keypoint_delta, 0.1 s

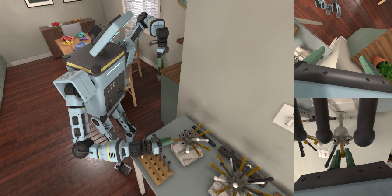R 91 757 519, 95 9 30, -31 22 92, 16. L 85 525 1056, 0 100 0, 39 0 92, 110. Base. Camera 1742, -4 64 77, 100 6 0

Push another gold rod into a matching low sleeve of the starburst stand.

R505502502496505515506498486 L502501500500499500500499500 B500500500
